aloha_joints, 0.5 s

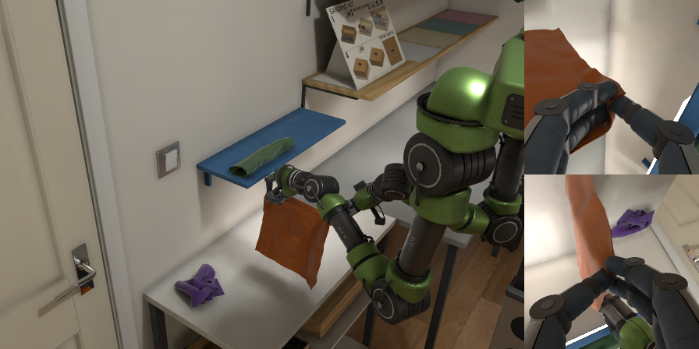R joints -50 -9 132 -44 -103 -50, 426 22 267, 64 40 -66, -25 92 32, 0, tips 0 -5 146, 12 3 147, -12 3 147. L joints -22 2 112 -24 -34 -150, 632 39 269, 65 -19 -73, 75 0 66, 0, tips 0 5 146, 12 -3 147, -12 -5 148. Torso joints 715. Camera -189 1071 1093, 55 -67 -50, -76 -64 1
[-0.376, 0.033, 1.954, -0.413, -0.593, -2.617, 0.00, 0.000, 0.005, 0.146, 0.012, -0.003, 0.147, -0.012, -0.005, 0.148, -0.870, -0.159, 2.310, -0.767, -1.790, -0.864, 0.00, 0.000, -0.005, 0.146, 0.012, 0.003, 0.147, -0.012, 0.003, 0.147, 0.715]

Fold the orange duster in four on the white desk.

[-0.608, 0.193, 1.751, -0.721, -0.601, -2.458, 0.00, 0.000, -0.007, 0.140, 0.012, 0.007, 0.142, -0.012, 0.007, 0.143, -0.515, -0.314, 2.466, -0.648, -1.627, -1.122, 0.00, 0.000, 0.008, 0.139, 0.012, -0.008, 0.142, -0.012, -0.007, 0.142, 0.715]
